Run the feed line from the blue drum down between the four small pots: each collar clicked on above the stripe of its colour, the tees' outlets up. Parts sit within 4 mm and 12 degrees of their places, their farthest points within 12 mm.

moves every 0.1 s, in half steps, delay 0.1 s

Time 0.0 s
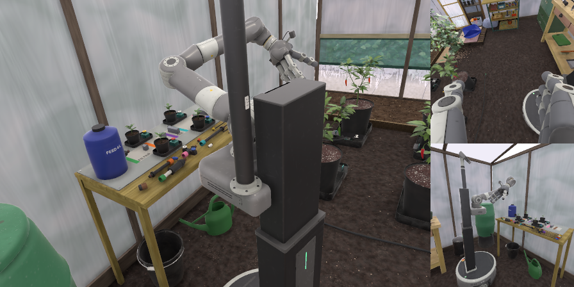C528 R580598562569563464442517420152t500408676i530590678m500590678r470590678e448577540

hold
B500500497
B500500490
B500500480
B500500470
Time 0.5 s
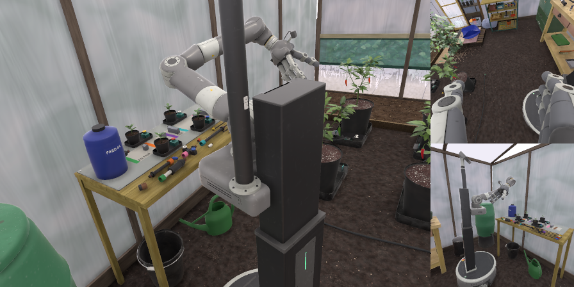C528 R582597561568563463441517421152t500408676i530590678m500590678r470590678e449577541

R503500499 B501500461
B501500452
B501500445
B501500438
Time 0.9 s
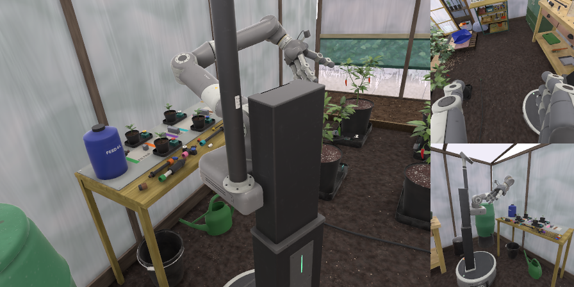C528 R594598553563563454431517430152t500408676i530590678m500590678r470590678e459577549

B501500432
B501500428
B501500425
R501500498 B501500423
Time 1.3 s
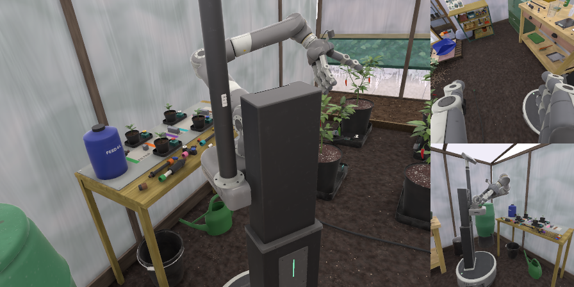C528 R611598536551563442418517446152t500408676i530590678m500590678r470590678e478577561

B501500421
B501500422
B501500424
R500500500 B501500427
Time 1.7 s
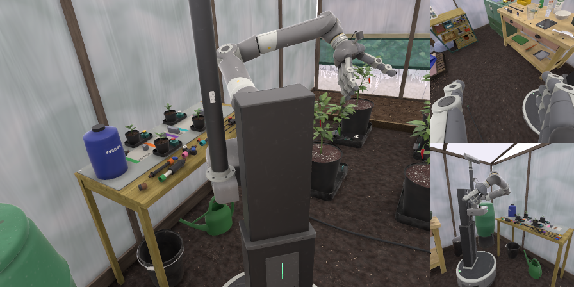C528 R626598513536563431407517467152t500408676i530590678m500590678r470590678e503577569

B500500430
B500500435
B501500442
B501500450
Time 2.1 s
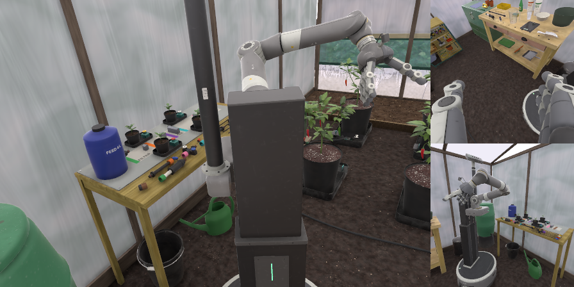C528 R635598490520563425402517488152t500408676i530590678m500590678r470590678e526577571

B501500457
B501500466
R499500502 B500500476
B500500486
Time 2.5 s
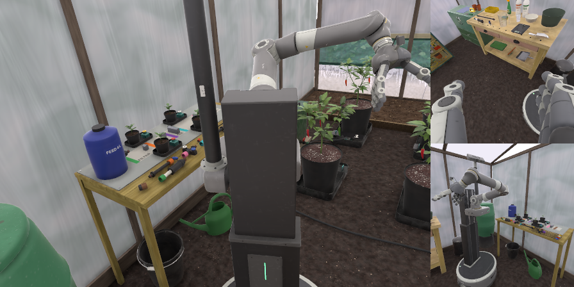C528 R637598476511563423401517500152t500408676i530590678m500590678r470590678e541577570

hold
R499498502 B506500499
B515500500
B525500500
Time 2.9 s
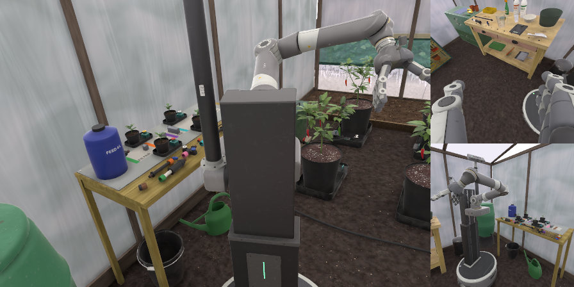C528 R637597476510563423402517502152t500408676i530590678m500590678r470590678e544577570

B535500500
B543500500
B550500499
B556500499
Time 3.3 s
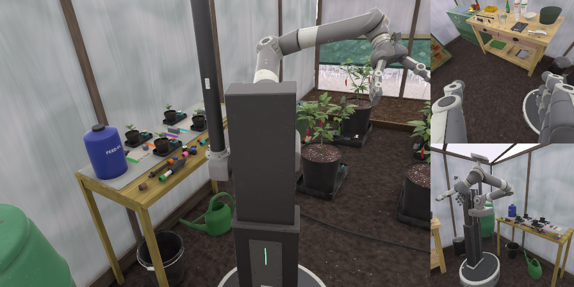C528 R641597492510563423401517501152t500408676i530590678m500590678r470590678e547577584

B561500499
B564500499
B566500499
B566500500
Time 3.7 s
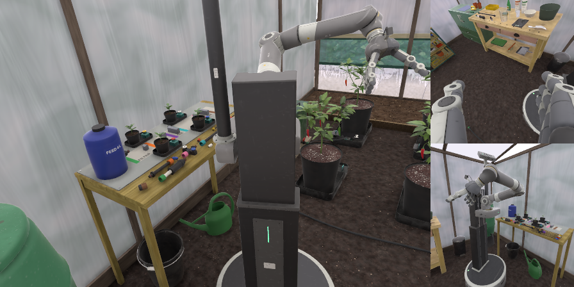C528 R648597519510563423402517502152t500408676i530590678m500590678r470590678e554577610

B565500500
B562500499
B558500499
B552500500
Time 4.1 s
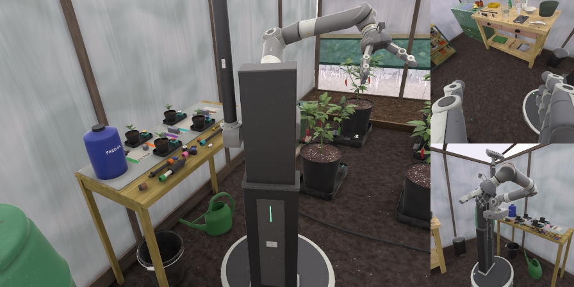C528 R655597547509563423401517502152t500408676i530590678m500590678r470590678e561577638

B545500500
B537500499
B528500499
B519500500
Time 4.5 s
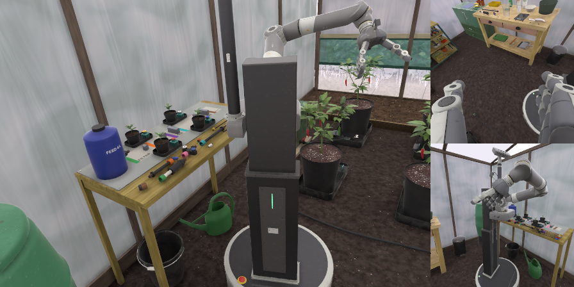C528 R660597565509563423401517502152t500408676i530590678m500590678r470590678e566577658

B509500500
B502500503
B499500508
B499500516
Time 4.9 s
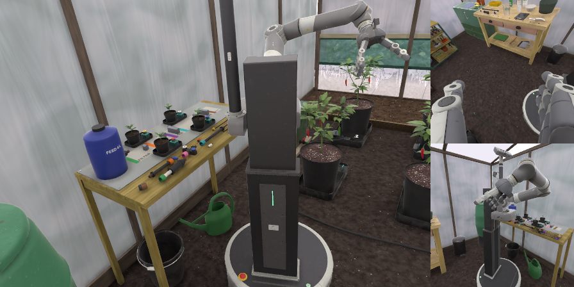C528 R661597568510563423401517502152t500408676i530590678m500590678r470590678e567577663

B500500524
R499500502 B501500531
B501500537
R499500502 B500500543
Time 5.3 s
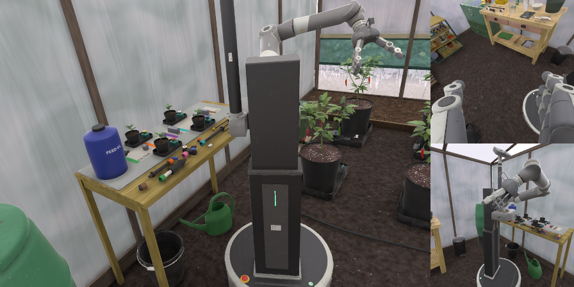C528 R659598578516563424402517494152t500408676i530590678m500590678r470590678e560577665

B500500549
B501500555
B501500560
B501500565
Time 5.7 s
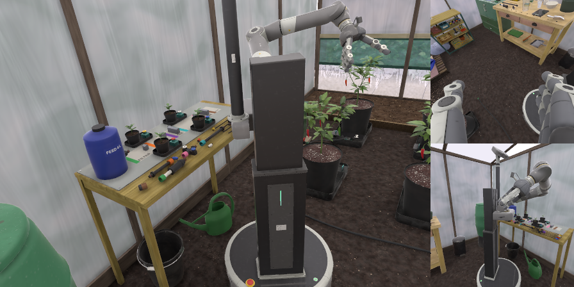C528 R655598596528563427404517478152t500408676i530590678m500590678r470590678e544577666

B501500569
B501500573
R499500502 B501500576
B501500578
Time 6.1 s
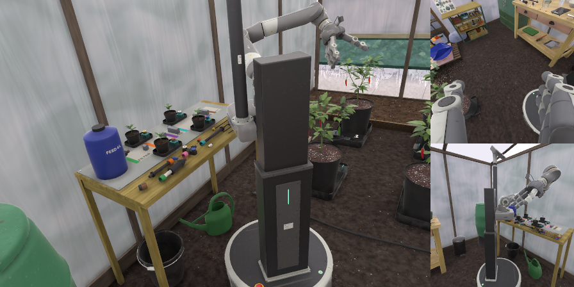C528 R644598619543563435411517458152t500408676i530590678m500590678r470590678e521577663

B501500580
B501500581
B501500581
B501500582
